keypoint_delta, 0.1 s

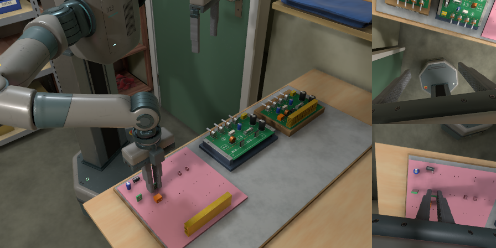R -106 711 598, 0 100 0, 77 0 64, 15. L 52 488 1033, 0 100 0, -47 0 -88, 128. Base. Camera 753, -2 64 77, 100 2 0

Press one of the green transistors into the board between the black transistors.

R506493503510501511489501491 B500500500
